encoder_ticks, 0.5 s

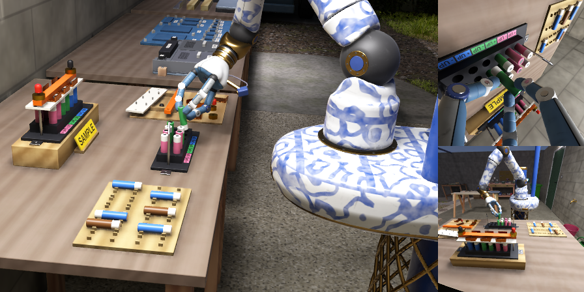R joints 36 42 -21 113 69 71 -155, 441 -189 106, 49 59 -64, 41 49 77, 22, tips 0 -28 147, 14 6 151, -12 3 150. Torso joints 591. Base. Camera 269 1100 557, 6 -92 -39, -99 -9 5
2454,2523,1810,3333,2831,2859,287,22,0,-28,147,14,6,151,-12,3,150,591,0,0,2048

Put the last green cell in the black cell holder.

2458,2541,1817,3333,2842,2847,271,7,0,-28,146,-1,3,145,1,2,145,591,0,0,2048
